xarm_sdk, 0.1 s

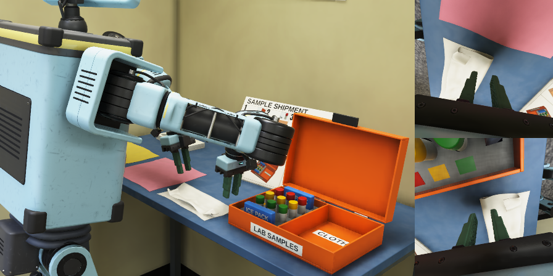R 415 -179 62, 0 14 -99, -100 -1 0, 26. L 411 44 74, 8 -24 -97, 99 12 6, 26. Base. Camera -541 -1171 636, 63 73 -28, 76 -65 2
right.set_servo_cartesian([414.7, -179.2, 62.1, -179.9, 7.8, -89.6])
right.set_gripper_position(204)
left.set_servo_cartesian([410.7, 43.7, 74.4, 176.6, 14.5, 95.8])
left.set_gripper_position(197)
base.move(0.0, 0.0, 0.0)

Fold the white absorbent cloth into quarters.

right.set_servo_cartesian([415.0, -179.2, 62.6, -179.8, 7.8, -89.5])
left.set_servo_cartesian([419.8, 43.8, 67.6, 178.8, 9.4, 92.2])
base.move(0.1, -0.2, 0.0)
